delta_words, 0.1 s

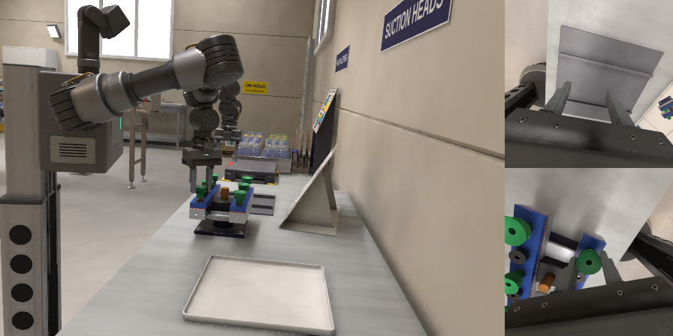R -136 300 1270, 0 100 0, -85 0 -53, 38. L -87 284 1797, 0 100 0, 100 0 -9, 61. Base. Camera 450, 1 18 98, 100 -7 0

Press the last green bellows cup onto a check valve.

R down 1 close 9 L right 0 tipaway 0 B500500500
